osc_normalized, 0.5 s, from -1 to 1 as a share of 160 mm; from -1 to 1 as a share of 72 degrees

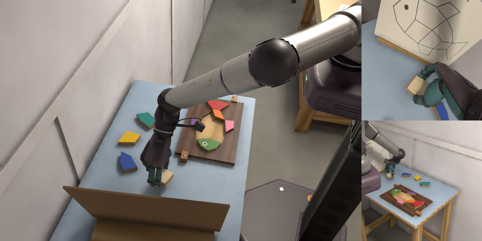R 486 372 53, 0 0 -100, 0 100 0, 48, tips 15 13 124, 24 75 125, 7 77 126, -10 41 57, -21 41 52. Base. Camera 204 923 909, 26 -66 -71, -92 -38 1

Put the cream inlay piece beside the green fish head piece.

[-0.267, -0.686, 0.063, -0.001, -0.001, -0.484, 0.32, 0.000, 0.000, 0.000, -0.001, 0.006, -0.001, 0.000, 0.000, 0.000, -0.006, 0.006, -0.006, 0.000, 0.000, 0.000, 0.000, 0.000, 0.000]
